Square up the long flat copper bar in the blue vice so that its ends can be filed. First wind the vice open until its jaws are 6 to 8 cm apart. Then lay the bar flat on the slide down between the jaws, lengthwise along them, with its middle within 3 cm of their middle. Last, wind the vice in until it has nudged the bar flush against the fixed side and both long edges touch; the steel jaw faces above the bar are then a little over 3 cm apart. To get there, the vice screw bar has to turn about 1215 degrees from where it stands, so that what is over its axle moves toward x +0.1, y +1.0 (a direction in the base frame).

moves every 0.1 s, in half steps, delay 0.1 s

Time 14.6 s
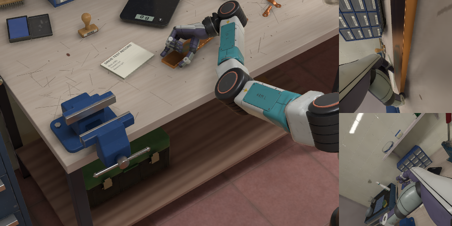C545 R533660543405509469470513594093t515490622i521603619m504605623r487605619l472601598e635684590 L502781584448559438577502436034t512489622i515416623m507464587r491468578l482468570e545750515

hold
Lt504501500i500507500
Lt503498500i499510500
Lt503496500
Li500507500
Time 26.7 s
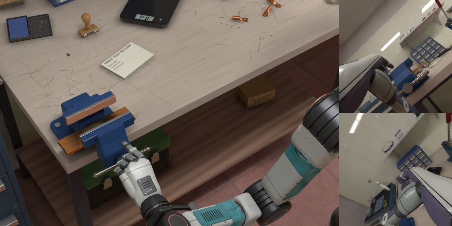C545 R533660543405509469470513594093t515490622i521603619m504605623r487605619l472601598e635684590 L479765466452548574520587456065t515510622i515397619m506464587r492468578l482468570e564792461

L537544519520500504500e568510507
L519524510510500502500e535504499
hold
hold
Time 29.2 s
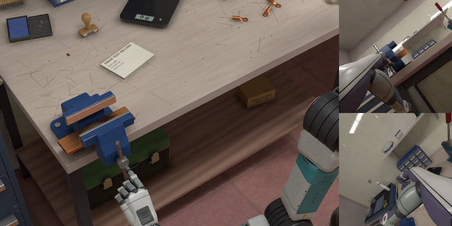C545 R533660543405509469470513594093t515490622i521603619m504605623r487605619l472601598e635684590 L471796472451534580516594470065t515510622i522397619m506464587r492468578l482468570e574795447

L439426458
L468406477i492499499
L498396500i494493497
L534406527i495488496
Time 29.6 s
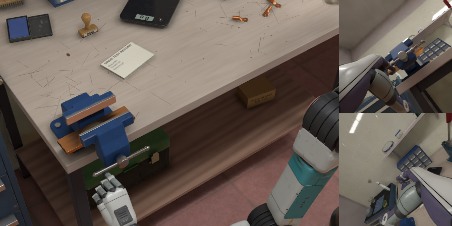C545 R533660543405509469470513594093t515490622i521603619m504605623r487605619l472601598e635684590 L462782465451535580518594470058t515510622i515410622m506464587r492468578l482468570e563792440

L558426546i497483495
L576462559i499481494
L582498563i501481494
L573538557i502483494e577508525
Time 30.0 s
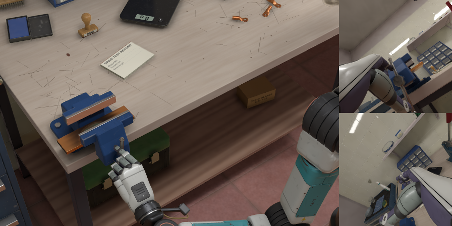C545 R533660543405509469470513594093t515490622i521603619m504605623r487605619l472601598e635684590 L474771474450535579519594471062t515510622i512402620m506464587r492468578l482468570e573795444

L553570541i503489496e565502490
L521590518i505496499e531500475
L490596498i506502502e490500486
L458582474i505509505
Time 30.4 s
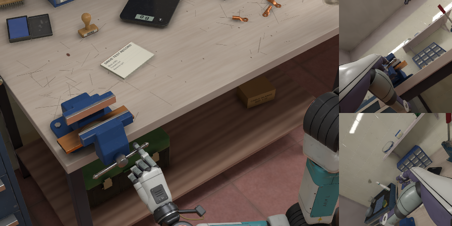C545 R534660543405509469470513594093t515490622i521603619m504605623r487605619l472601598e635684590 L482787481451533580518594472073t515510622i515380610m506464587r492468578l482468570e586795444

L433560455i500515508
L417522443i495518508
L412482440i489518507
L424442451i488514504
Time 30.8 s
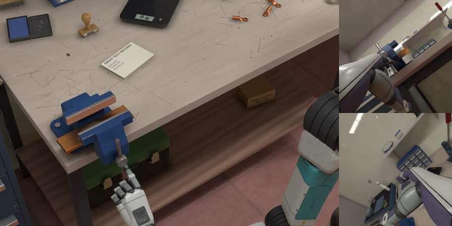C545 R534660543405509469470513594093t515490622i521603619m504605623r487605619l472601598e635684590 L469796472451534581515594470067t515510622i526393618m506464587r492468578l482468570e573794440

L448414465i488508502
L481398490i491501499
L514398513i494493497
L546416537i495487496
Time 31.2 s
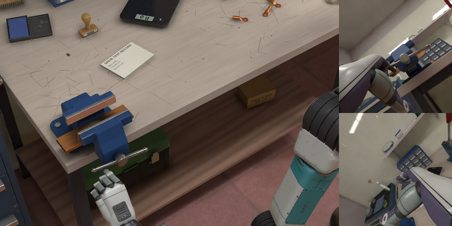C545 R533660543405509469470513594093t515490622i521603619m504605623r487605619l472601598e635684590 L461779467451535580517594470056t515510622i515414623m506464587r492468578l482468570e564791434

L569440554i498481495e563514510
L583480565i499480494
L582518563i500481494
L564552551i502485495
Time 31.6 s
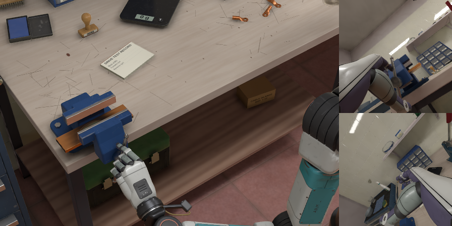C545 R533660543405509469470513594093t515490622i521603619m504605623r487605619l472601598e635684590 L475772477450535580519594471062t515510622i512401619m506464587r492468578l482468570e576794436

L539580530i503495498
L507592507i505503502
L476592487i506512506
L446572463i503519509
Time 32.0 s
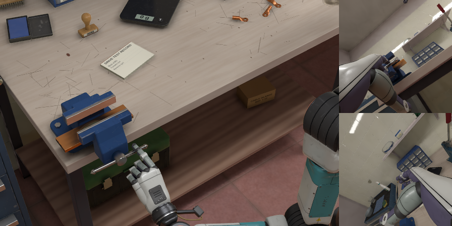C545 R534660543405509469470513594093t515490622i521603619m504605623r487605619l472601598e635684590 L480789482451533580518594471072t515510622i516382611m506464587r492468578l482468570e585795443

L422546448i499524509
L413504443i495525508
L417464443
L439430460i493513503
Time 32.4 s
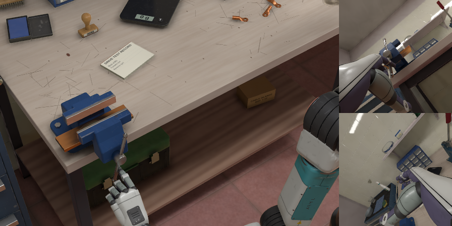C545 R533660543405509469470513594093t515490622i521603619m504605623r487605619l472601598e635684590 L466794472451534580516594470062t515510622i523402620m506464587r492468578l482468570e570793439

L463406479i494503500
L500398502i494495499
L530404524i495489498e531506490
L558428546i496483497e553512502
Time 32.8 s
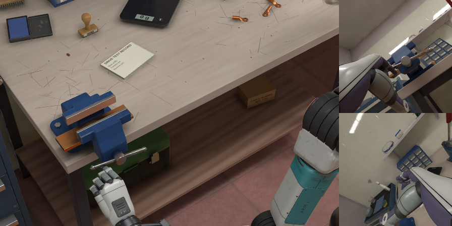C545 R533660543405509469470513594093t515490622i521603619m504605623r487605619l472601598e635684590 L461777468451535580518594470052t515510622i515422623m506464587r492468578l482468570e564791434

L578456562i498480497e570516518
L585498567i499481496
L578536562i501484497
L554568545i502488497
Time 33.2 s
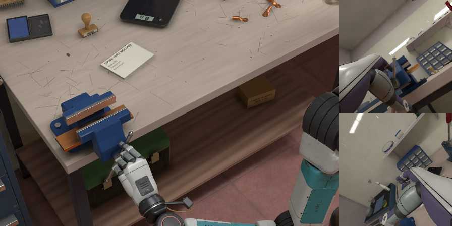C545 R533660543405509469470513594093t515490622i521603619m504605623r487605619l472601598e635684590 L476773479450535580519594471061t515510622i512404620m506463587r492468578l482468570e578794437

L524590521i504497500
L490594498i505505502
L462586476i505512505
L435560457i502517506
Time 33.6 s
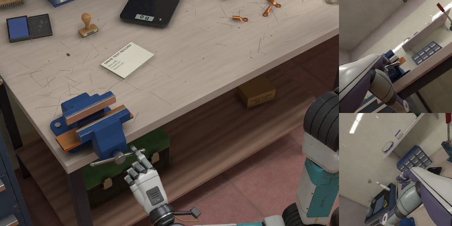C545 R534660543405509469470513594093t515490622i521603619m504605623r487605619l472601598e635684590 L478791482451533580517594472070t515510622i517386614m506463587r492468578l482468570e583795443

L417528445i499520507
L415486443i496521506
L426448449i494517504
L450418466i493511502
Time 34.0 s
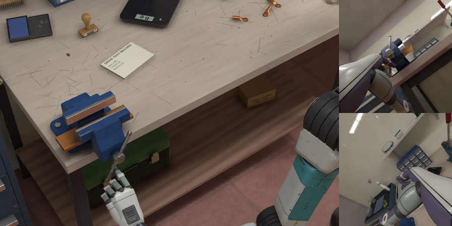C545 R533660543405509469470513594093t515490622i521603619m504605623r487605619l472601598e635684590 L463793472451534580516594470060t515510622i522406621m506463587r492468578l482468570e567793438

L480398490i494500500
L513400515i495493499e518502483
L544412535i495486498
L569442554i497482497
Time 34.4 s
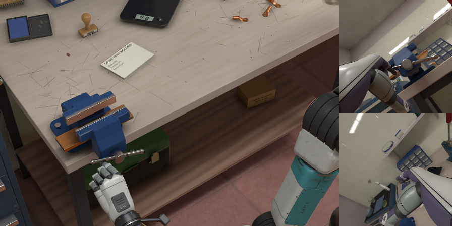C545 R533660543405509469470513594093t515490622i521603619m504605623r487605619l472601598e635684590 L461775470451535580518594470052t515510622i514422622m506463587r492468578l482468570e564791433

L585474565i499480497
L581518565i500482497
L569552556i501485497
L541578532i503492498
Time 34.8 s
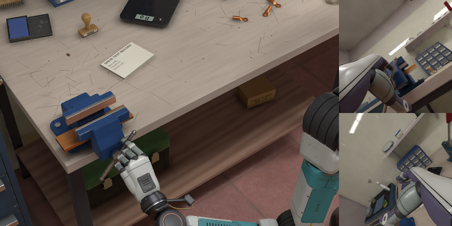C545 R533660543405509469470513594093t515490622i521603619m504605623r487605619l472601598e635684590 L476775482450534580519594471063t515510622i512401619m506463587r492468578l482468570e579794438

L510594512i505500500
L476590487i506507503
L449578468i505515506
L426546451i501520507
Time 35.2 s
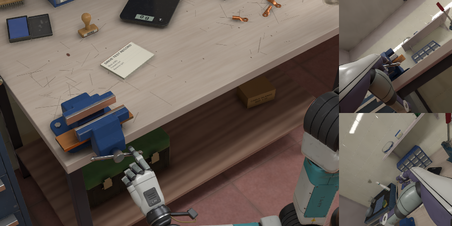C545 R534660543405509469470513594093t515490622i521603619m504605623r487605619l472601598e635684590 L476792482451533580517594471070t515510622i519386614m506463587r492468578l482468570e581795443

L415510443i496523507
L419466446i493520506
L435434457i491515503
L464418477
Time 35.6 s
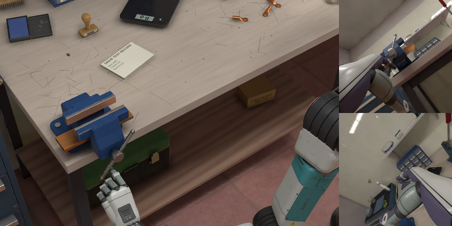C545 R533660543405509469470513594093t515490622i521603619m504605623r487605619l472601598e635684590 L461791472451534580516594470058t515510622i521410622m506463587r492468578l482468570e565792438

L489416494i495497499e496494479
L500444502i496491499e501496484
L500474502i497488498
Li498489498
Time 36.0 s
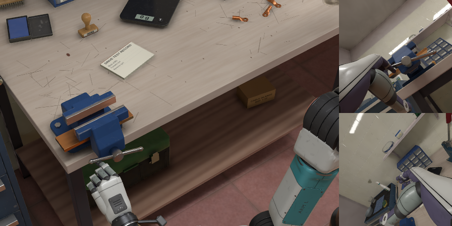C545 R533660543405509469470513594093t515490622i521603619m504605623r487605619l472601598e635684590 L458779470451534580518594470057t515510622i514412622m506463587r492468578l482468570e562790433

Li499491498
Li500492498
Li501493498
Li501494499
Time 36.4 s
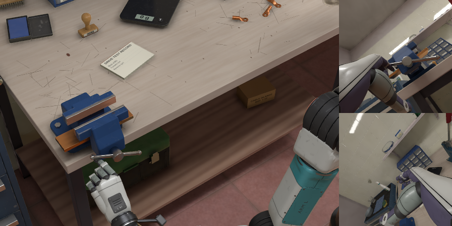C545 R533660543405509469470513594093t515490622i521603619m504605623r487605619l472601598e635684590 L458778470451534580518594471060t515510622i514406620m506463587r492468578l482468570e562790433

Li501495499
Li501497500
Li502498500
L504492503
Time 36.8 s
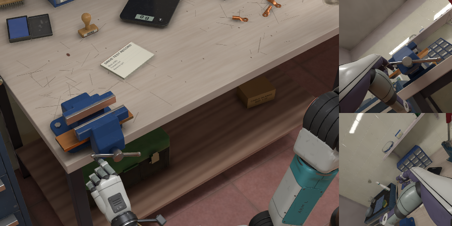C545 R533660543405509469470513594093t515490622i521603619m504605623r487605619l472601598e635684590 L458778470451534580518594471062t515510622i515403620m506463587r492468578l482468570e562790433

L512474511
L526460521i502497499
L548454536
L566466549i503493498
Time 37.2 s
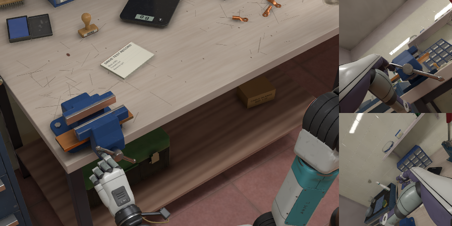C545 R533660543405509469470513594093t515490622i521603619m504605623r487605619l472601598e635684590 L462773473451534580519594471060t515510622i514408621m506463587r492468578l482468570e564791433

L573492555
L571520552i504493499
L557540542i505495500
L539550530i506498500
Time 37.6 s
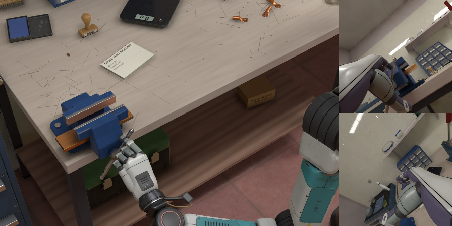C545 R533660543405509469470513594093t515490622i521603619m504605623r487605619l472601598e635684590 L476775484450534580519594471064t515510622i514399619m506463587r492468578l482468570e581795439

L523550519i505502501
L512544511i505505502
L505534505i503507502
L500526500i502509503
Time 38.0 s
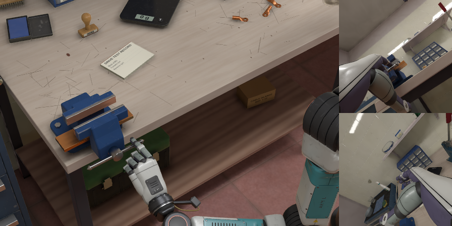C545 R533660543405509469470513594093t515490622i521603619m504605623r487605619l472601598e635684590 L479783486451534580518594471065t515510622i518397619m506463587r492468578l482468570e584795442

Li501509503
Li500510503
Li500512503
Li500512503
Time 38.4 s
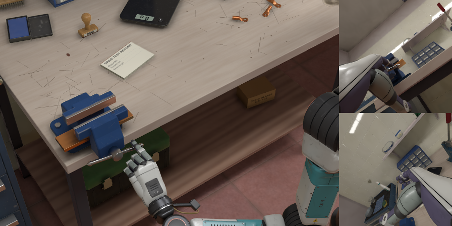C545 R533660543405509469470513594093t515490622i521603619m504605623r487605619l472601598e635684590 L479785486451534580518594471064t515510622i518398619m506463587r492468578l482468570e583795443

L500502500i500512502
L502488498i499511502
L508474489i499510502
L523472468
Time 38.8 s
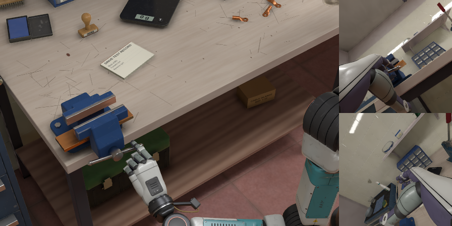C545 R533660543405509469470513594093t515490622i521603619m504605623r487605619l472601598e635684590 L479783486451534580518594471060t515510622i517406621m506463587r492468578l482468570e583795442

L535474448i499498500
L545480437i499490498
L547484434i499488497
L540488442
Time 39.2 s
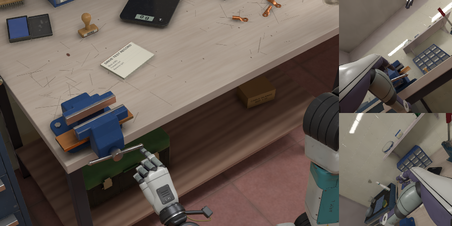C545 R533660543405509469470513594093t515490622i521603619m504605623r487605619l472601598e635684590 L487778474451535580518594470062t515510622i516403621m506463587r492468578l482468570e590794436

L528490459e525492474
L514496480i500498499
hold
L500500500
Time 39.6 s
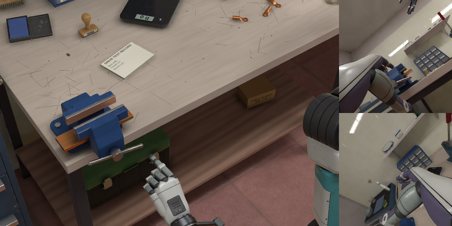C545 R533660543405509469470513594093t515490622i521603619m504605623r487605619l472601598e635684590 L493776467451534580518594471065t515510622i516397619m506463587r492468578l482468570e596793431

hold
hold
hold
hold
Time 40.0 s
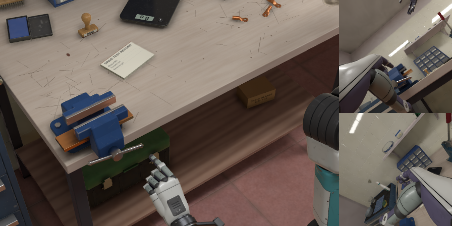C545 R533660543405509469470513594093t515490622i521603619m504605623r487605619l472601598e635684590 L493776467451534580518594471065t515510622i516397618m506463587r492468578l482468570e596793431

hold
hold
hold
hold
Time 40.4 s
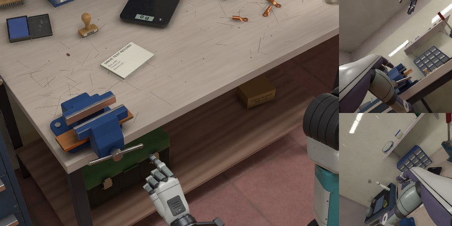C545 R533660543405509469470513594093t515490622i521603619m504605623r487605619l472601598e635684590 L493776467451534580518594471065t515510622i516397618m506463587r492468578l482468570e596793431

done
